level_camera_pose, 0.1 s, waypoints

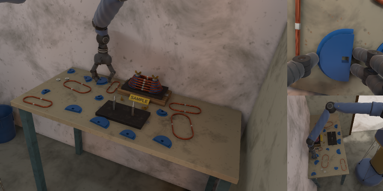R -203 679 1322, 0 100 0, -99 0 17, 55, tips 0 -39 177, 15 38 178, -15 38 178. Base. Camera 702, 4 51 86, 100 -9 0
R449670581500600500401500517055t500500500i500500500m500500500 B500500500

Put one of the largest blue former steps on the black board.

R450670581500600501401500516036t500503500i500494500m500498500
